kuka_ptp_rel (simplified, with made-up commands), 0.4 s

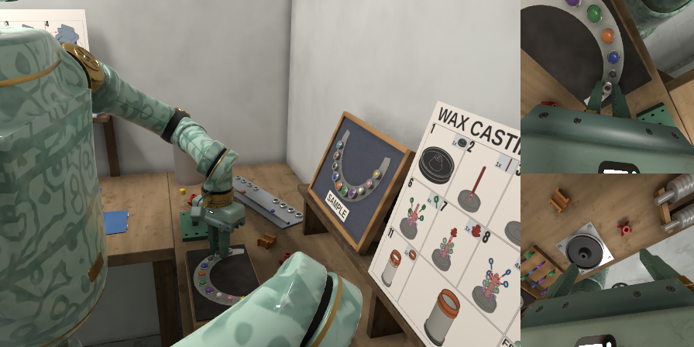R joints 61 59 -58 103 112 -116 81, 455 -342 962, 0 0 -100, -8 -100 0, 110. L joints 46 48 -67 124 93 -114 -21, 340 197 871, -1 -1 -100, -80 59 0, 17. Torso joints 366. Base. Camera 417 -594 1394, 2 92 -39, 100 -1 1

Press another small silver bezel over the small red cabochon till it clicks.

R: PTP_REL {A1 0.04, A2 -0.07, A3 -0.01, A4 -0.10, A5 0.02, A6 -0.05, A7 -0.01}
L: PTP_REL {A1 -0.69, A2 -0.22, A3 -0.09, A4 -0.51, A5 -1.09, A6 0.64, A7 -0.60}
L: GRIP(0.0)
